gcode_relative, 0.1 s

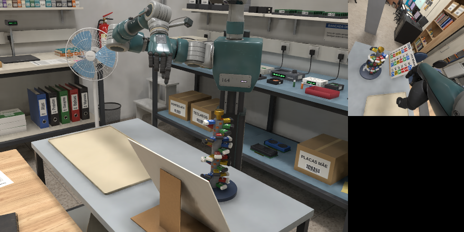R 508 -184 1200, 1 0 -100, 93 37 1, 39, tips 15 9 124, 15 84 126, 7 44 74, -10 40 66, -22 39 59. Base. Camera 1581 106 1457, -92 -22 -33, -24 97 2

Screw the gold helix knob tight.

M2
